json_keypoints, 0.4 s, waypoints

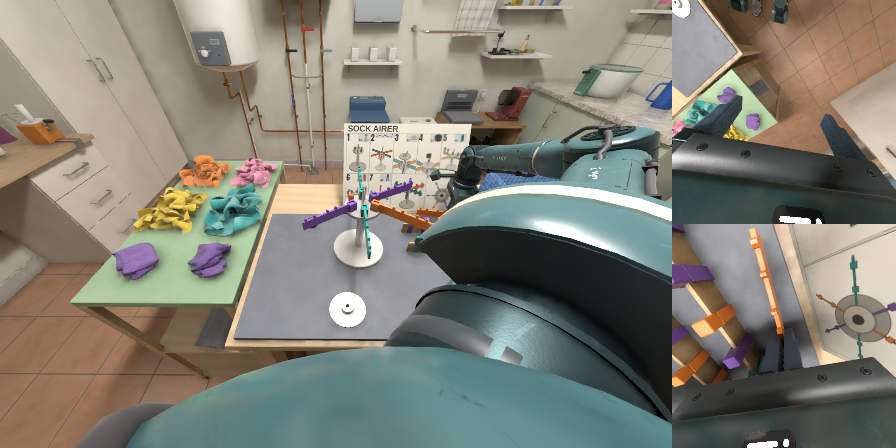R 255 -716 40, 0 -1 -100, 63 -78 0, 4. L 387 228 506, 0 0 -100, 0 100 0, 110. Base. Head -42 44. Camera 91 -55 541, 53 -48 -70, -67 -74 0
{"right": {"points": [255.2, -714.9, 160.4, 247.7, -706.3, 40.4, 262.6, -724.8, 40.4]}, "left": {"points": [387.2, 227.8, 626.2, 387.1, 292.8, 506.2, 387.2, 162.8, 506.2]}, "base": [0.0, 0.0, 0.000], "head": [-0.732, 0.768]}

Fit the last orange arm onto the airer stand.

{"right": {"points": [332.5, -643.7, 278.0, 327.5, -636.3, 157.9, 338.2, -653.2, 158.1]}, "left": {"points": [386.8, 228.3, 626.3, 386.7, 293.3, 506.3, 386.8, 163.3, 506.3]}, "base": [0.1, 0.2, 0.000], "head": [-0.729, 0.767]}
